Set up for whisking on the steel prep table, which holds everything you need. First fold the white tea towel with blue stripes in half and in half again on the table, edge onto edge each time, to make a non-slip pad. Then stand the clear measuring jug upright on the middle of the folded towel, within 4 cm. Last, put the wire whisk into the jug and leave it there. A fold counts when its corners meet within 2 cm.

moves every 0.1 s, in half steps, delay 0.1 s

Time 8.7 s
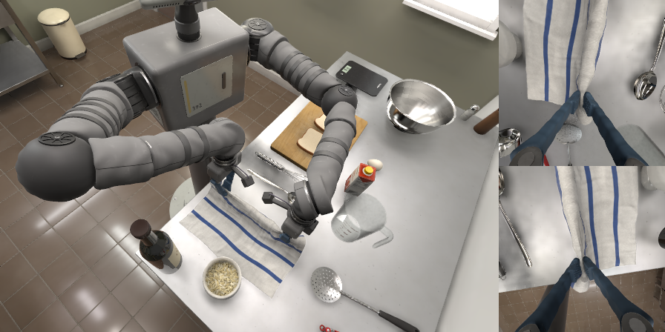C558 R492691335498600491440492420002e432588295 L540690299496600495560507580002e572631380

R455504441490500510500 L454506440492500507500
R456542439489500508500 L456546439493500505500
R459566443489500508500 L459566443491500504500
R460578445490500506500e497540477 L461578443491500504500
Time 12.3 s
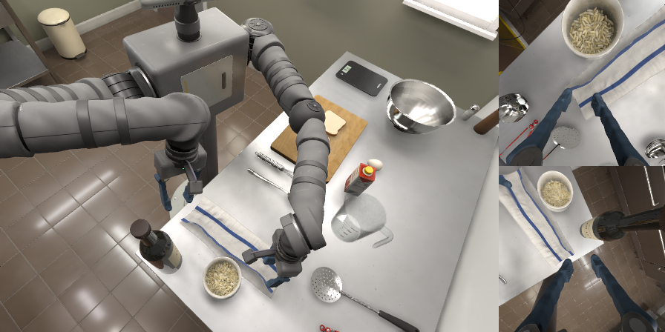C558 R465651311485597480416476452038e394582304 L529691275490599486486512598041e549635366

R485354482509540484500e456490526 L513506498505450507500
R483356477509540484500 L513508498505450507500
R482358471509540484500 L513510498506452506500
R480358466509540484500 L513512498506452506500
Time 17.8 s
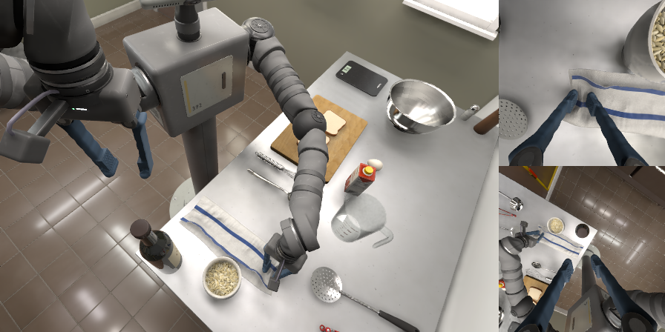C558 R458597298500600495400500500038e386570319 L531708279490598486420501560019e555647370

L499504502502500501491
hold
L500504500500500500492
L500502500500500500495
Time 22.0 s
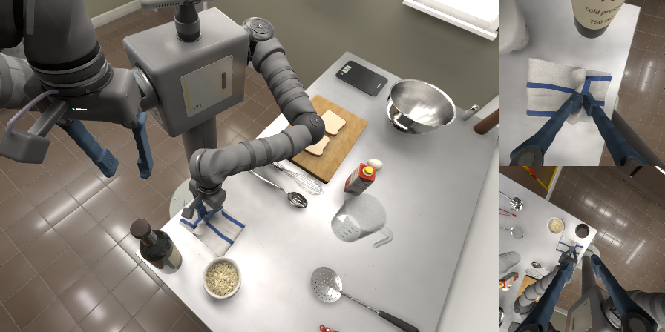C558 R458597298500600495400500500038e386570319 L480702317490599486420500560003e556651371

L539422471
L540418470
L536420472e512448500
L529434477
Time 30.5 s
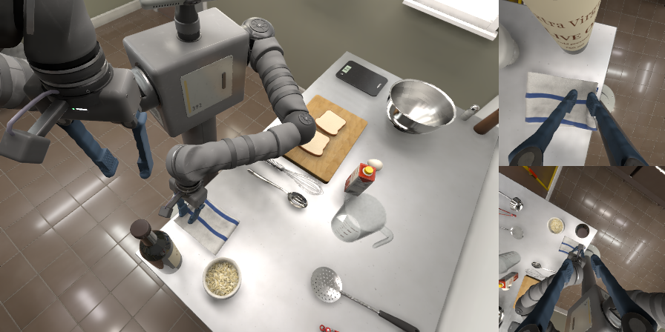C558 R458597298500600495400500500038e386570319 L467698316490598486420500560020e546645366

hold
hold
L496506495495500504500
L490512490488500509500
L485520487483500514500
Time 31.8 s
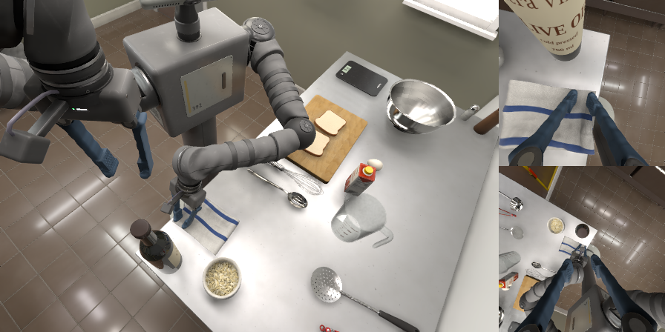C558 R458597298500600495400500500038e386570319 L461707315480594473420501560020e549655369

L506474506503500499500
L520464521506500497500
L535464540511500492500
L551474561513500489500
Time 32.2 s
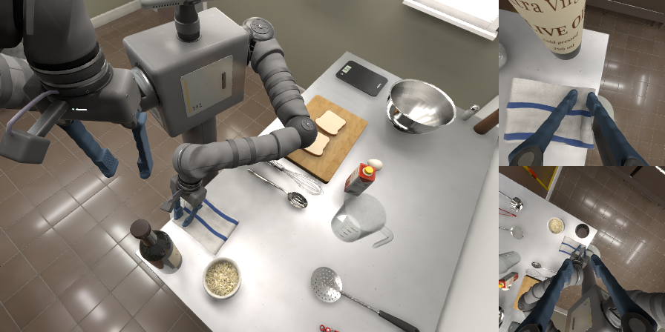C558 R458597298500600495400500500038e386570319 L463703317482595475420500560020e550652369

L557488574516500488500
L548506570516500488500
L533524560515500490500
L514532540512500491500e503510504
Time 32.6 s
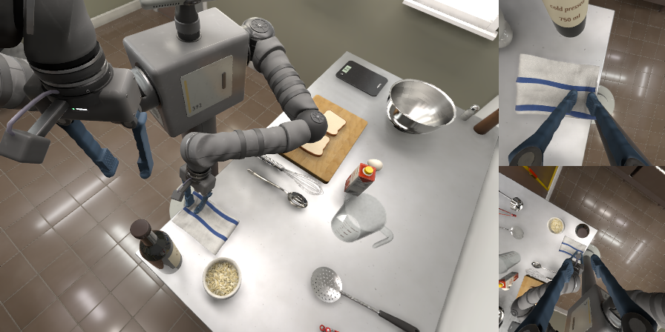C558 R458597298500600495400500500038e386570319 L471703328487598482420500560020e556648371

L505534524
L500528512
L499522506
L501502503
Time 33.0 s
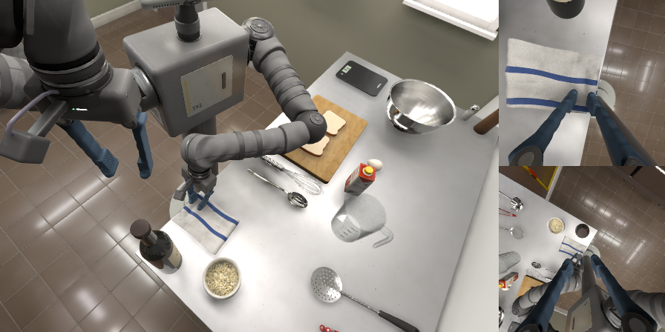C558 R458597298500600495400500500038e386570319 L472707331490598485420501560020e556650371

L502480501
L503454499
L504438500
L504436500
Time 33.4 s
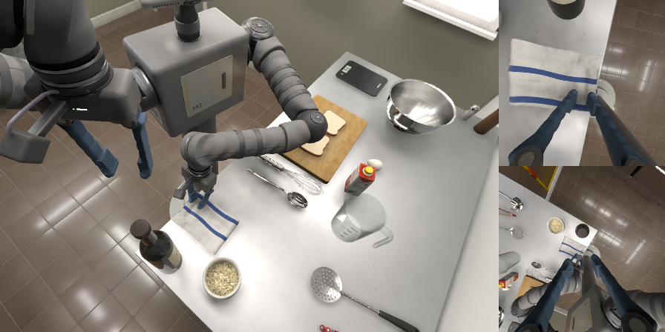C558 R458597298500600495400500500038e386570319 L472702331490598485420501560020e556647371

L503446499
L503464499
hold
hold
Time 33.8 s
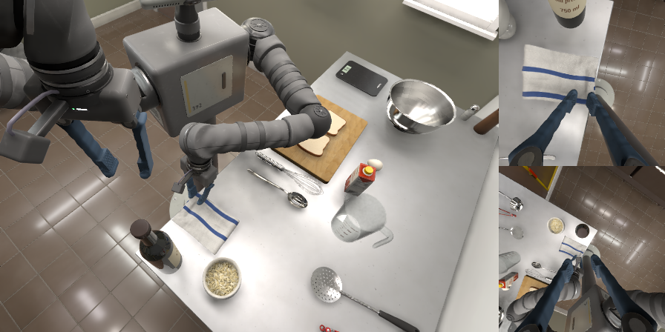C558 R458597298500600495400500500038e386570319 L472695331490598485420501560020e556642370

hold
hold
L513490501501504498500
L532480500501508498503
L562462500499514497500
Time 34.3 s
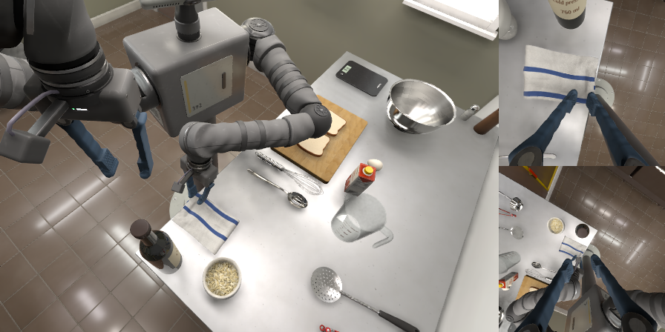C558 R458597298500600495400500500038e386570319 L473695331490598486420501560020e558641371

L587446501497520496506
L606432500498524495500e577448548
L617426499499528493503e579442556
L625422499499528493500
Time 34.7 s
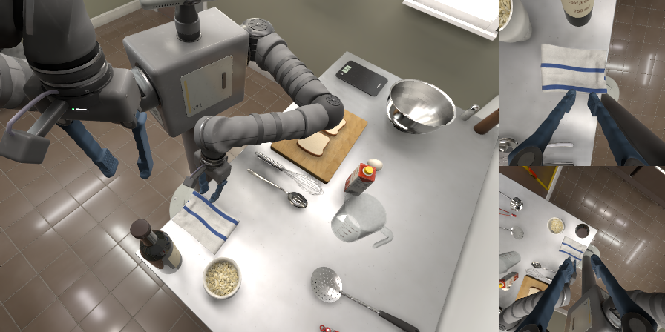C558 R458597298500600495400500500038e386570319 L487686331491599486427503568029e569633377

L626422500498530492500
L629424499498530492500
L631428500498530492505
L633434499498530492500
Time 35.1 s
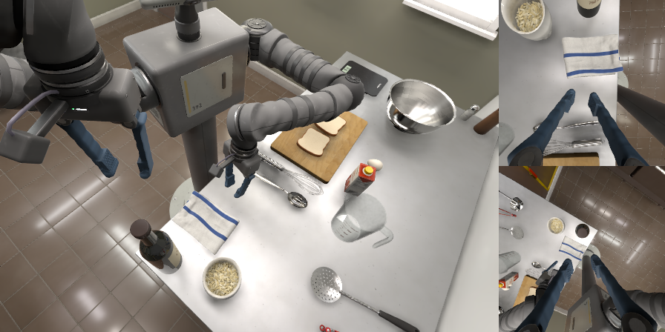C558 R458597298500600495400500500038e386570319 L507674331492599486440507579033e580623389

L638440499498530492503
L641450499498530492500
L644458501498532492503e547470579
L647470500498534492500
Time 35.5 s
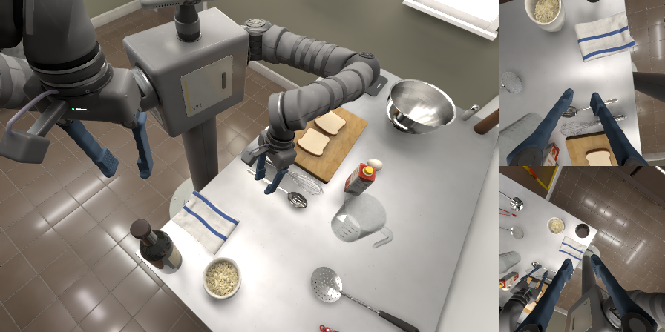C558 R458597298500600495400500500038e386570319 L528665330494599486454510588040e589616401

L649480501496536491500
L650490499496536491500
L650496499497536489505
L650504499497534489500
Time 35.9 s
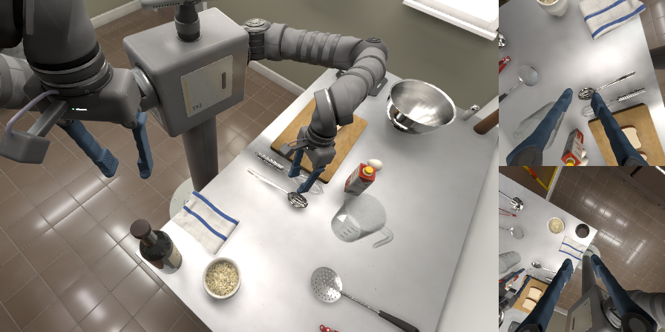C558 R458597298500600495400500500038e386570319 L552662330495599485472513595044e595614413

L650506499497534489500
L650510499496534491500
L649510501498534492504
L642510500498532492500
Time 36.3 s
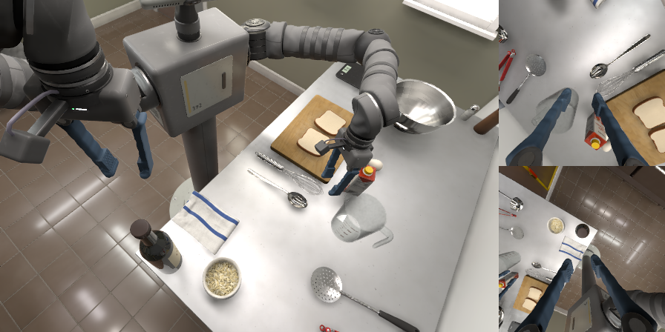C558 R458597298500600495400500500038e386570319 L575663330497599484491516598048e598613421

L631508500496530491500
L605508501498524492500
L575506501497518494500
L544504499
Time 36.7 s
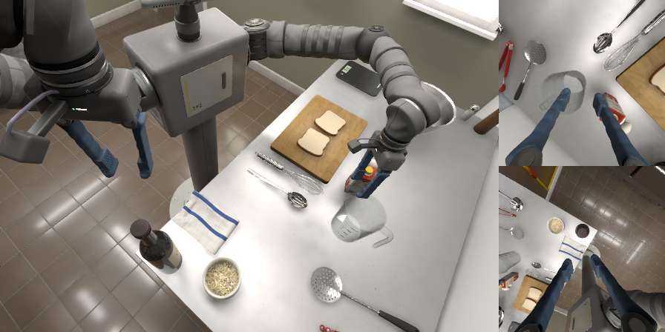C558 R458597298500600495400500500038e386570319 L595664330497599483507517598049e600613424

hold
L507500499
L503500499501500498500
hold
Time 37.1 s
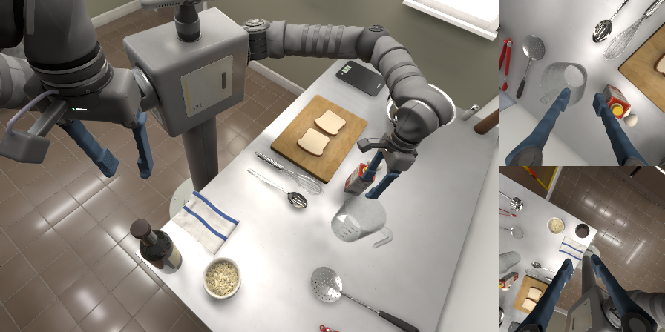C558 R458597298500600495400500500038e386570319 L598665330498598482510518598049e600614424

hold
L483498497500502500500
L463498493503506499503
L429496483503512499500
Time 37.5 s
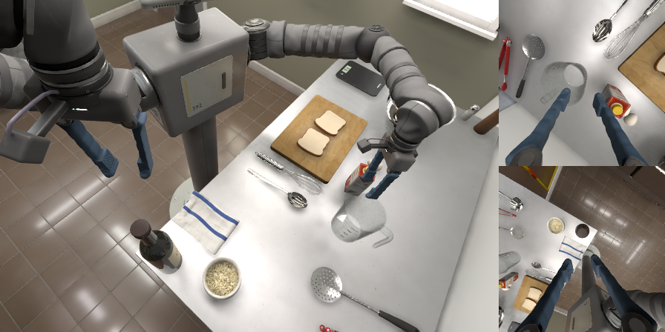C558 R458597298500600495400500500038e386570319 L597664330498598483510517598049e599613423

L401494476505516498504
L379492471506518497500
L368492469506520497500e468488434
L362496468508522498500
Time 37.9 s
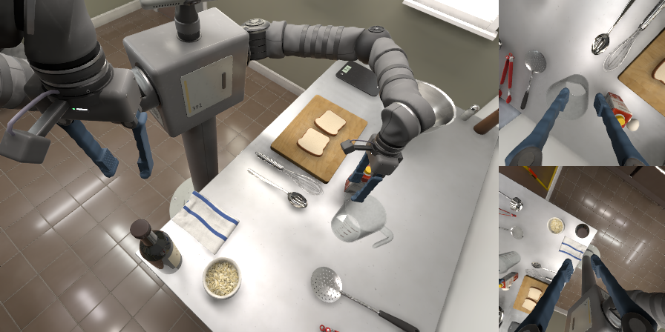C558 R458597298500600495400500500038e386570319 L582663326498599486519514597053e596611416

L360502467508522498500
L360510467508522498500
L360518467507522499503
L364528469507520499503
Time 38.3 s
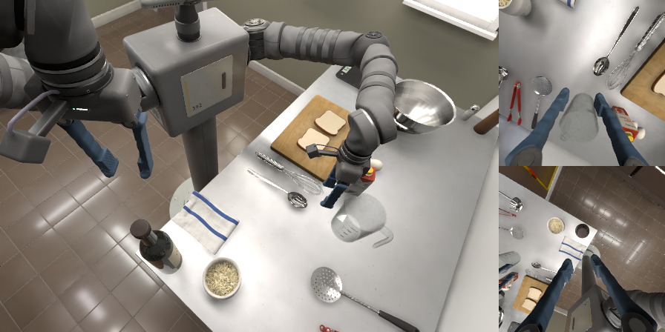C558 R458597298500600495400500500038e386570319 L561664321499600490530510595053e589609404

L366540468505518498503
L368550469505518498503
L371558469505516498500
L376566472504516500500
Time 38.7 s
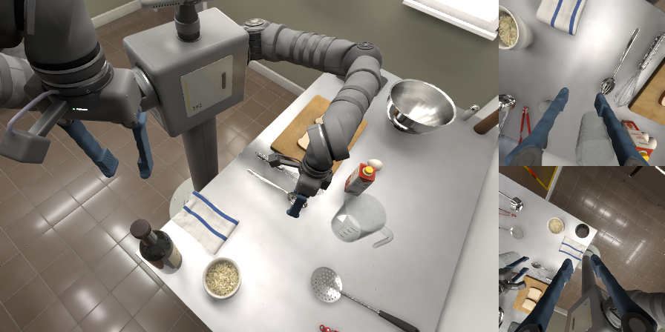C558 R458597298500600495400500500038e386570319 L539670316499600494540506591056e579611391

L379572471504516500500e436546425
L382578473504516500500
L383580471503514499500
L384580474504514497500
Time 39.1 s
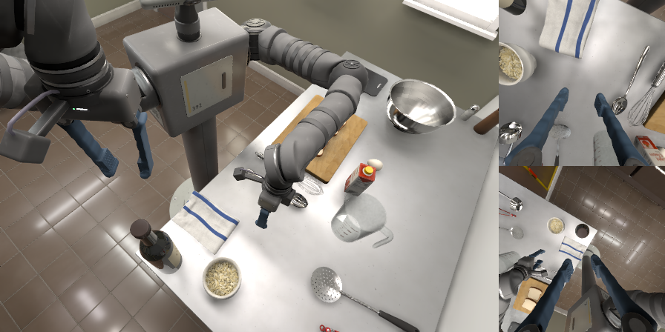C558 R458597298500600495400500500038e386570319 L520681311499600497548503588056e569618379

L387580473504514497500
L400576478503514499500
L418572482503512499500
L445566488
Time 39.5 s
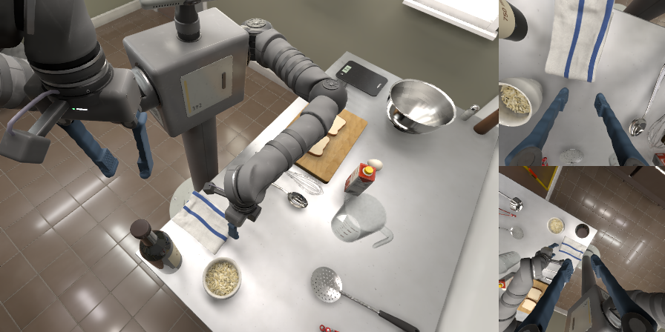C558 R458597298500600495400500500038e386570319 L503694307500600500554500584056e556625370

L468562491
L484558496
L495552497
L499536497499502502500e503532499
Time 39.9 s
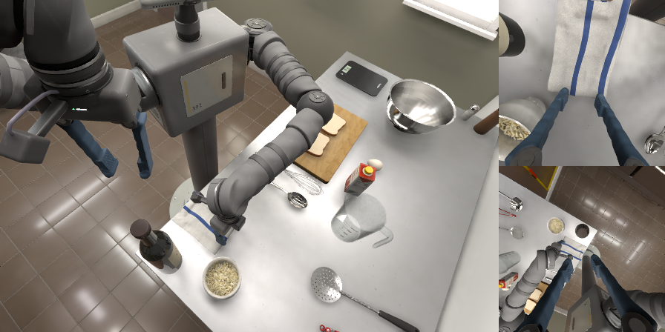C558 R458597298500600495400500500038e386570319 L498704306501600500556499583056e552630368

L505520496499504502497
L509508496500506500496
L510504494500506500509
L508502493500506500500
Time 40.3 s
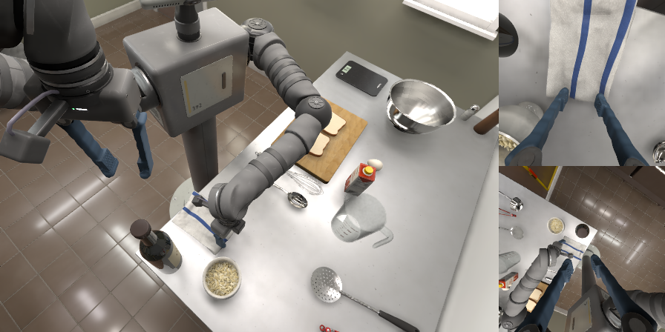C558 R458597298500600495400500500038e386570319 L499707305500600500558500581056e553633368

L508502493500506500500
L507500495
hold
hold
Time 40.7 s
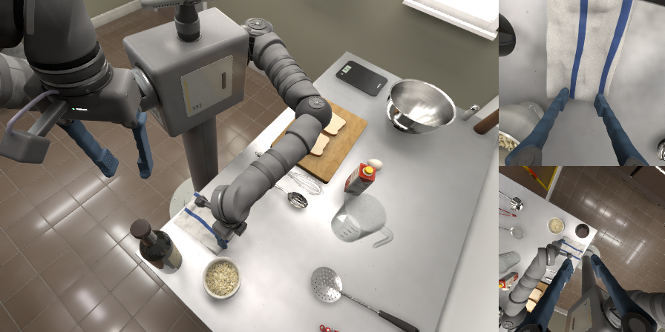C558 R458597298500600495400500500038e386570319 L500707304500600500560500580055e553633368

hold
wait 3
L504498500
L508494502500502500500
L512494502
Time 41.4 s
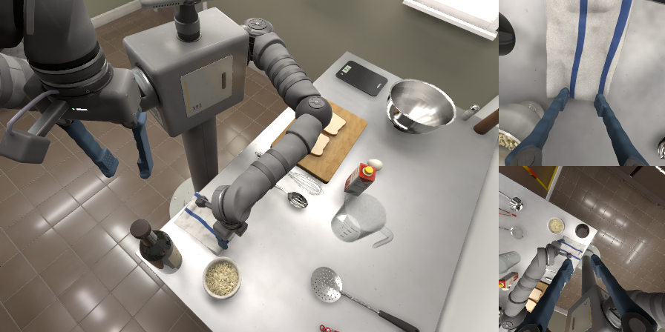C558 R458597298500600495400500500038e386570319 L500707304500600500560500580055e553633368

L514494503500504500500
L516494504500504500500
L516492504500504500500
L519482504500504500500
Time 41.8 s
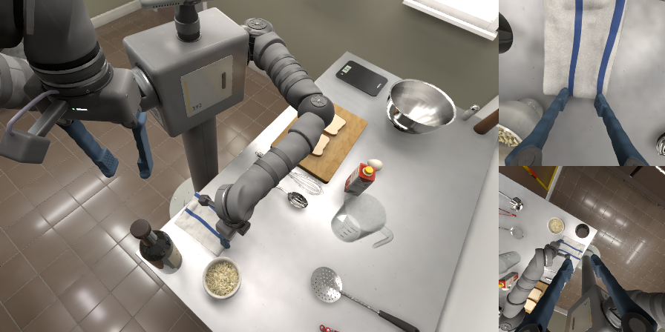C558 R458597298500600495400500500038e386570319 L503706305500600500562500579055e555632369

L520472505
L525460505
L528456504
L521464503
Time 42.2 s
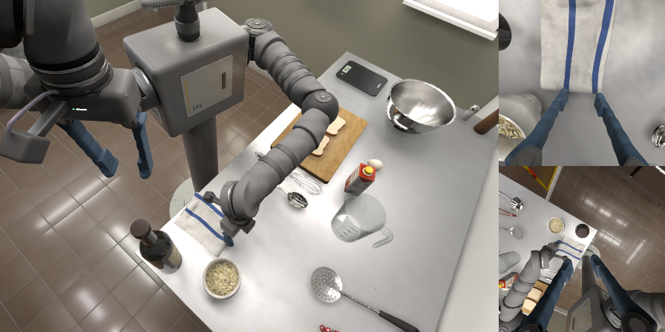C558 R458597298500600495400500500038e386570319 L506702306500600500563500578055e558628371

hold
hold
hold
hold
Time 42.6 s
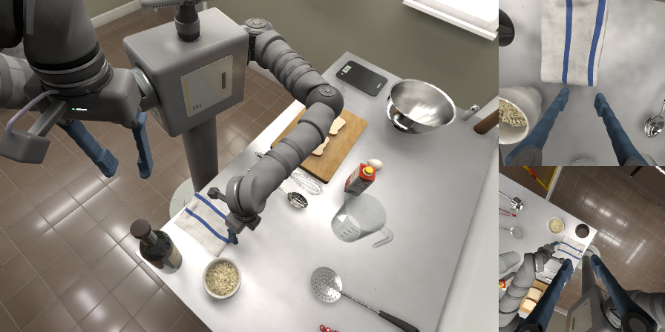C558 R458597298500600495400500500038e386570319 L508698306500600500563500578055e559626372

hold
L484498505502500501500
L463496509503500504500
L431492516505498507500
L407490523507498508500
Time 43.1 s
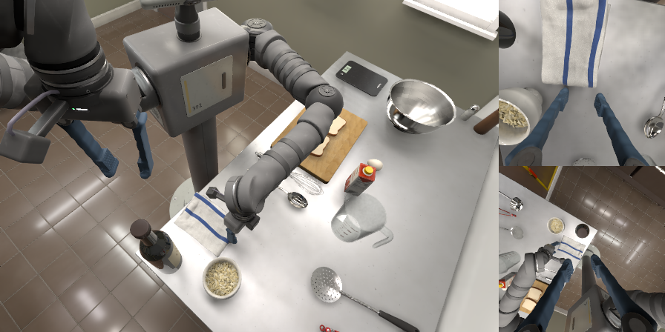C558 R458597298500600495400500500038e386570319 L505698307499600501563500578055e557626371

L388490529510498510500
L379492531509496512492e446520474
L374498532511496513500
L374504532510496515484
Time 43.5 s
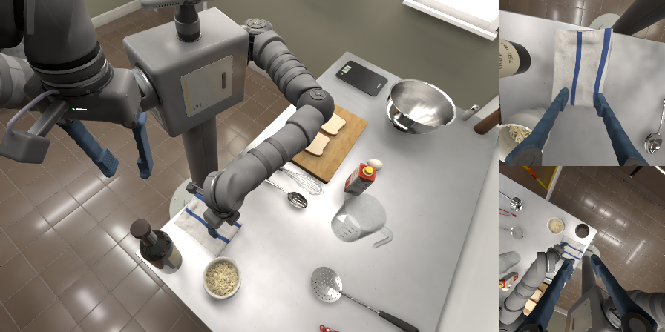C558 R458597298500600495400500500038e386570319 L488696311493600505562500579055e549628367

L377508532510498515500
L385512529509498512481
L404510524508498511500
L425508520
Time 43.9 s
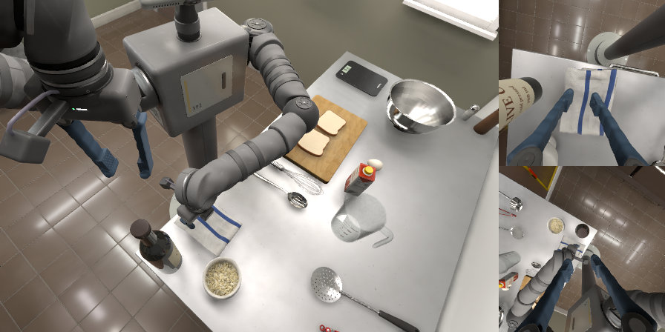C558 R458597298500600495400500500038e386570319 L469698316487599511561500580036e540632363

L455506511
L478504506501498503500
L492502502
hold
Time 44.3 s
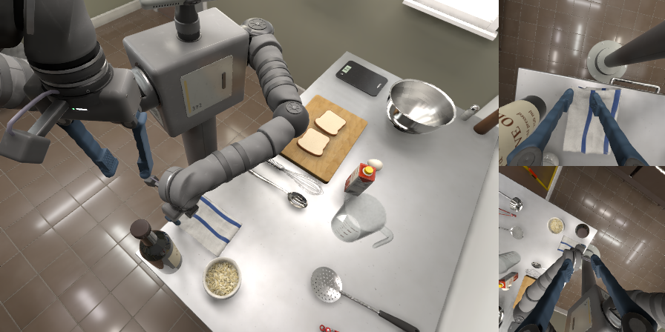C558 R458597298500600495400500500038e386570319 L461698318484598512560500580036e537634363

hold
hold
L502500501500496500500
L502500501500490500500
L503500504500480500500
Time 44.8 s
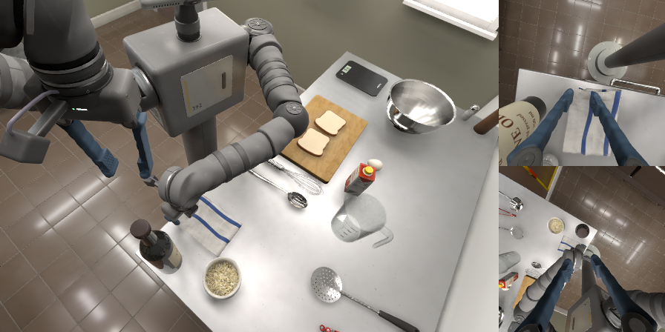C558 R458597298500600495400500500038e386570319 L461698318484598512559500581036e537634363

L505500507500468500500
L507500508500458500500e526520508
L509498509501452498500e529522509
L508498511501450498500
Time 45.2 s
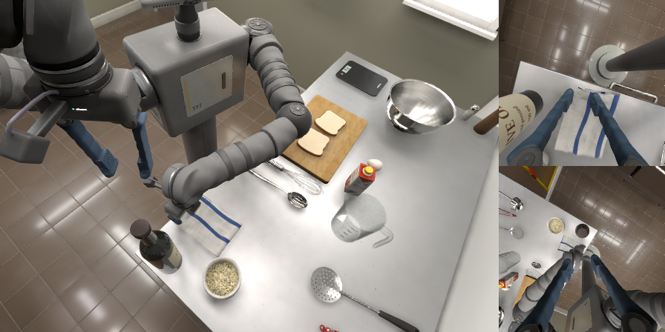C558 R458597298500600495400500500038e386570319 L462698319482598509544500590036e541637364

L508500511501448498500
L508500511500446500500
L508500511500446500500
L509498509500446500500
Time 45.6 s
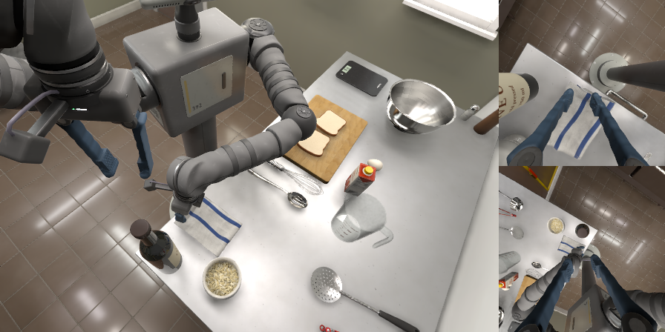C558 R458597298500600495400500500038e386570319 L463698320481598504517500599036e545640365

L508498511501446498500
L509500509501446498500
L508500511501448498500e514520508
L508500511501448498500
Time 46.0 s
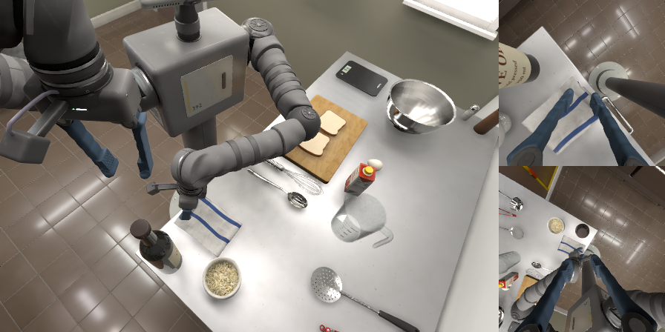C558 R458597298500600495400500500038e386570319 L465698322481598498488499599036e548642367

L508500511501446498500
L508500511499446497500
L508500511499446497500
L506502510500448500500
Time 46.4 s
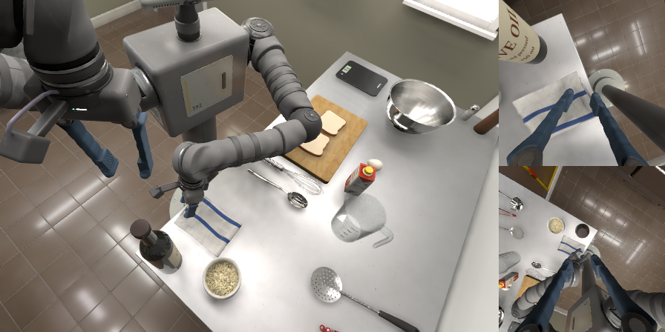C558 R458597298500600495400500500038e386570319 L466698324483598493459500591036e550644367

L505504512500448500500
L507510516500446500500
L507516520501448498500e503524504
L506524522501452498500e502530505
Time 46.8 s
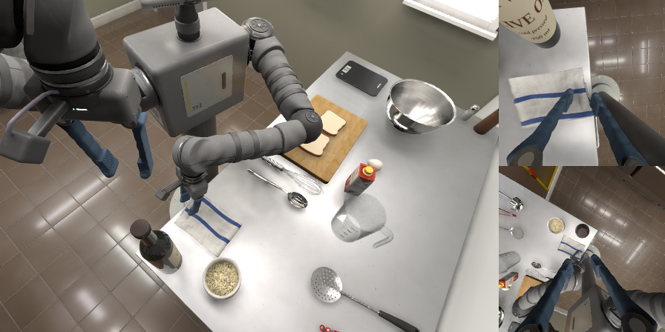C558 R458597298500600495400500500038e386570319 L467699326486598488435500576036e551647368

L505530519501460498500
L504542514500472500500
L504548505
L508540498500494500500
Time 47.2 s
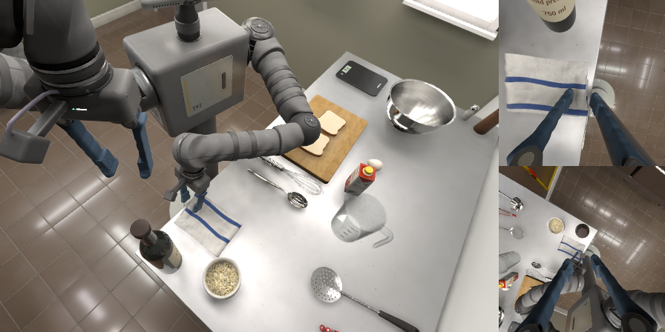C558 R458597298500600495400500500038e386570319 L468704329489598486421500561036e551652369

L511522492
L515504490
L515492490500500500497
L517486486
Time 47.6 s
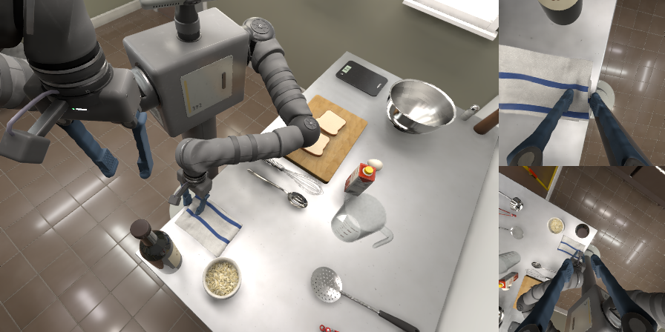C558 R458597298500600495400500500038e386570319 L469707328490598486420500560036e552653370

L519486487
L519494486500500500509
L519502486
L513506489
